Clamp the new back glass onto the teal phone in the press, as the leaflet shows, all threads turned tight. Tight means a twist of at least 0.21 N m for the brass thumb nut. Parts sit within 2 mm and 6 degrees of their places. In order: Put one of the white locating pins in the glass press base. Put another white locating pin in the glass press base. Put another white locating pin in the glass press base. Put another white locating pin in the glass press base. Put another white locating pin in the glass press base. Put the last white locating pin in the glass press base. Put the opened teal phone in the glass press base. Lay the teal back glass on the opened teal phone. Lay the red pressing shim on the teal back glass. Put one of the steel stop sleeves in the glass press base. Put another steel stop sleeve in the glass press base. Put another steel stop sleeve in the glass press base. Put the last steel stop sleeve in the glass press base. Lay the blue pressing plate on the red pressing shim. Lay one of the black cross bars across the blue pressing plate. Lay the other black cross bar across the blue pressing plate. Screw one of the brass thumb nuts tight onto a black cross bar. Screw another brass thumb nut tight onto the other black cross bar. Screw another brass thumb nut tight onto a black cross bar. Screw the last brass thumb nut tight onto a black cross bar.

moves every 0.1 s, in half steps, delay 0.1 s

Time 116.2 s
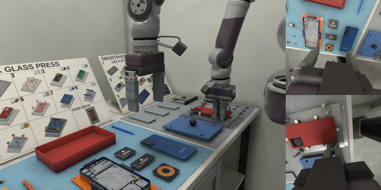C514 R571573434509599510575500434015e591450425 L500538376500600500565500576088e542427360

hold
R503502500500500500510
hold
hold
hold
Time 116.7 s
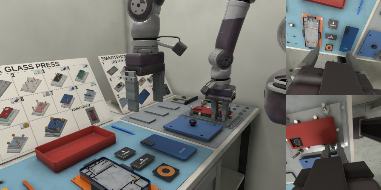C514 R571573434509599511575500434025e591451425 L500538376500600500565500576088e542427360

R504486499
R504466499
R488452494498500501500
R463448486495500504500
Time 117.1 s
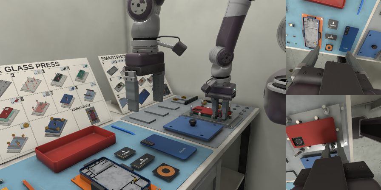C514 R571570434509599511575500434025e593448424 L500538376500600500565500576088e542427360

R438458478492500506500
R418478472491500508500
R412496471491500508500
R423504475491500508500
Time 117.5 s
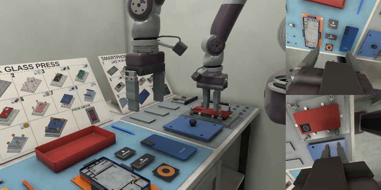C514 R558562430505600506575500434025e592445423 L501538376500600500565500576088e542427360

R442508480492500506500
R459512484495500507500
R474512490497500505500
R488510494
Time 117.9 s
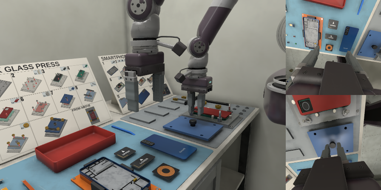C514 R545564426501600501575500434025e586450422 L500538376500600500565500576088e542426360

R496508498
hold
hold
hold
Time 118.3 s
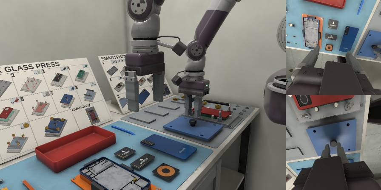C514 R542566425500600500575500434025e584452422 L500538376500600500565500576088e542427360

hold
R503500500
hold
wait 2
R503498500500500500519
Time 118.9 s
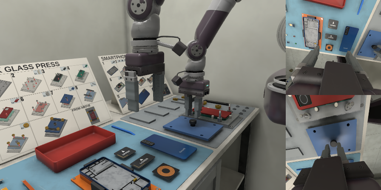C514 R542566425500600500575500434025e584452422 L500538376500600500565500576088e542427360

hold
hold
hold
R503502500
R503508500
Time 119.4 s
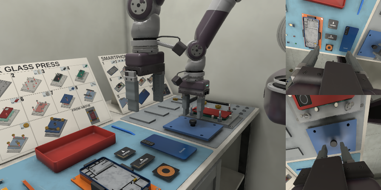C514 R542566425500600500575500434044e584452422 L500538376500600500565500576088e542427360

R503518500
R503524500
R504526502
R503524500
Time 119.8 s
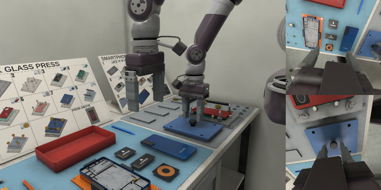C514 R543569425500600500575500434044e582454422 L500538376500600500565500576088e542427360

R503520500
R503514500
R503506500
R503502500
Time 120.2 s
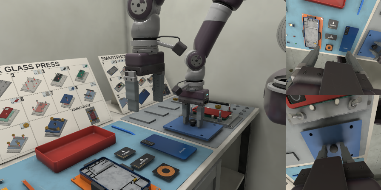C514 R543574425500600500575500434044e580458422 L500538376500600500565500576088e542427360

hold
hold
hold
R503498500498500501460
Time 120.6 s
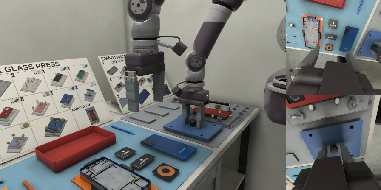C514 R543575425500600500575500434044e580458422 L500538376500600500565500576088e542427360

R503498500498500501460
R503498500500500500475
hold
R503490500
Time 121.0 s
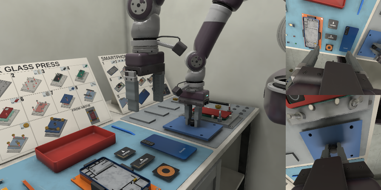C514 R543575425500600500575500434025e580458422 L500538376500600500565500576088e542427360

R503478500
R503458500
R505438503
R518430516
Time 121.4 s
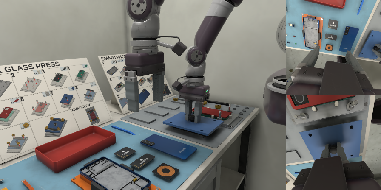C514 R543569425500600500575500434025e582455422 L500538376500600500565500576088e542427360

R540434540
R555448561
R565466573
R569482575
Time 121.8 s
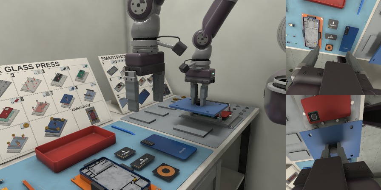C514 R551556435499600499575500434025e592444426 L501538376500600500565500576088e542427360

R567494572
R560502564
R551508554
R539512541
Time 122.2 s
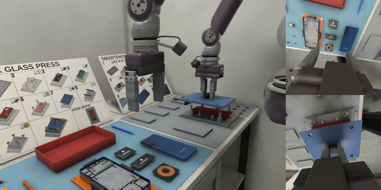C514 R564556449500600499575500434025e600440434 L501538376500600500565500576088e542427360

R524516527
R514516514
R509512505
R506506501
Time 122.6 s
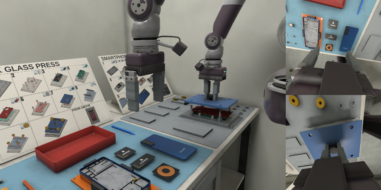C514 R568559454500600499575499434025e600442438 L501538376500600500565500576088e542427360

R503502500
hold
hold
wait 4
R500502497
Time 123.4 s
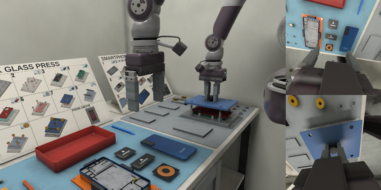C514 R568560454500600499575500434025e600442438 L501538376500600500565500576088e542427360

R497504497
R499504498
R502504499
R503504500
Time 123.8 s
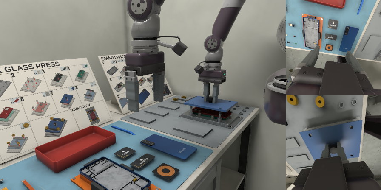C514 R568562454500600500575500434025e599443439 L501538376500600500565500576088e542427360

R503506500
R502512499
R502520499
R502526499
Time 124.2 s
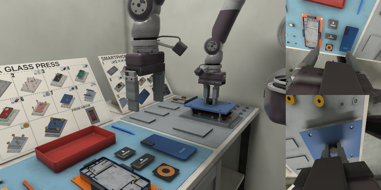C514 R568564454500600499575499434025e598445439 L501538376500600500565500576088e542427360

R503524500
R503514500
R502506499
hold
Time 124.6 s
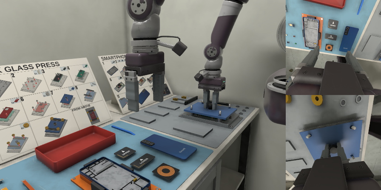C514 R568569454500600499575500434025e595448441 L501538376500600500565500576088e542427360

hold
R503498500
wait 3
R502500499500500500519
hold
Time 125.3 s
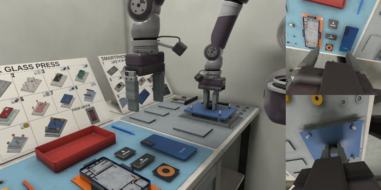C514 R568569454500600499575500434025e595449441 L501538376500600500565500576088e542427360

hold
R503498500
R503486500
R504466499
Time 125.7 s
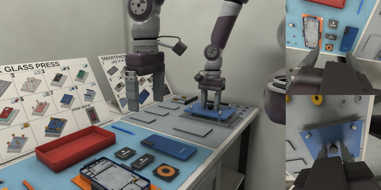C514 R568569454500600499575500434044e595449441 L501538376500600500565500576088e542427360

R511456517500482500500
R528460550500452500500
R542474577500428497500
R547486593502416496500
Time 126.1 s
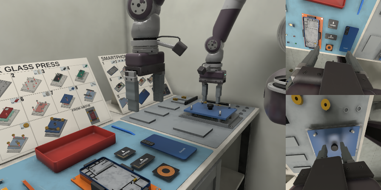C514 R570562459500600499585500447044e600444441 L501538376500600500565500576088e542427360

R551498598501410494500
R551506598501408494500
R550512596503410495500
R550518596505410496500
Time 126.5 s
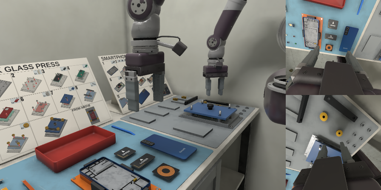C514 R580561479502600499600498510044e606445452 L501538376500600500565500576088e542427360

R545526587505420496500
R538532572505432496500
R527534553504450499500
R518532534504468499500
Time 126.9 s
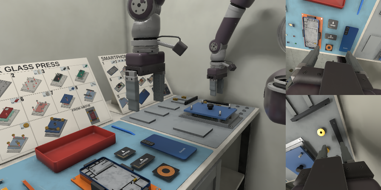C514 R589566497504600502577496564044e609451464 L501538376500600500565500576088e542426360

R511526520503484497500
R505518506502492499500
R501512502
hold
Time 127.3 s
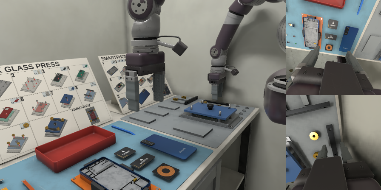C514 R591572502504600503566495575044e609456468 L501538376500600500565500576088e542426360

L502498499
hold
R503500497
hold
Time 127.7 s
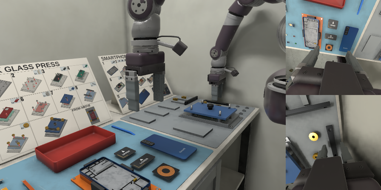C514 R591573502504600504566495575044e609456468 L501538376500600500565500576088e542426360

hold
hold
R500506500500500500492
R500512500
R499518498
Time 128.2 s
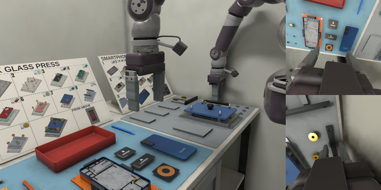C514 R591574502504600503566495575036e609457469 L501538376500600500565500576088e542426360

R499520498
R502516499
R502510499
R502504499
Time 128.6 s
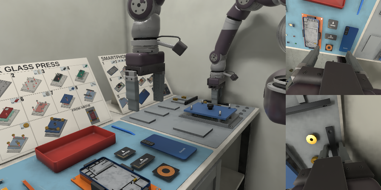C514 R591578502504600503566495575036e608460470 L501538376500600500565500576088e542426360

hold
hold
R502498499501500502477
hold
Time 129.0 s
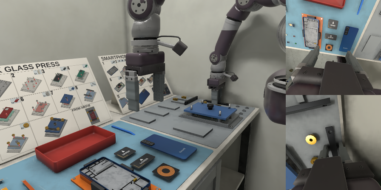C514 R591579502504600504566495575034e608461470 L501538376500600500565500576088e542426360

R502498499500500500500
hold
R502492499500500500492
R500478497
R500460487500508500500
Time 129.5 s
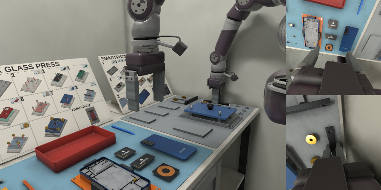C514 R591578502503600504566495575019e608460470 L501538376500600500565500576088e542426360

R495446468500524500500e508462462 Le498498501
R490444444498542501500
R485450422498558501500
R480462406497570503500
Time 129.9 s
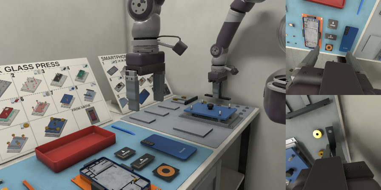C514 R590568496504600504577495563019e609452463 L501538376500600500565500576088e542426360

R479472398497576503500
R479478396496578501500
R479484396494580502500
R478488397495580504500
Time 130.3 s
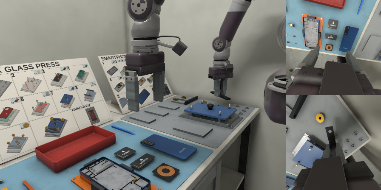C514 R585562475504600502599495514019e608444449 L501538376500600500565500576088e542426360

R479494398497578503500
R483498406497570503500
R484500420497560503500
R488502438497548503500
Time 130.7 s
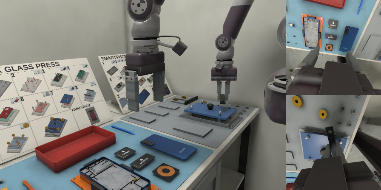C514 R581560455503600499591497459019e606441438 L501538376500600500565500576088e542426360

R493504454498536501500
R497506471498522501500
R499508486498512501500
R501506494
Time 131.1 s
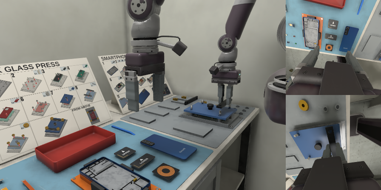C514 R579561444502600498577497436019e605440433 L501538376500600500565500576088e542426360

R500502497
R502500499
hold
hold
hold
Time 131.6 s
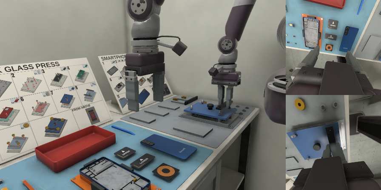C514 R578562444502600498575497434019e604441434 L501538376500600500565500576088e542426360

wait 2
R506502501499500496500
R510506502498500494500
R507506502499500496500
R503504500
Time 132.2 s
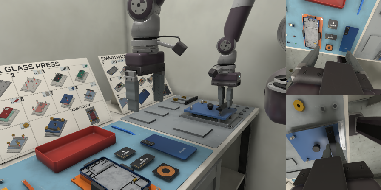C514 R579563444505600497575494434019e603442434 L501538376500600500565500576088e542426360

R503504500
R504506499
R502510499
R502514499
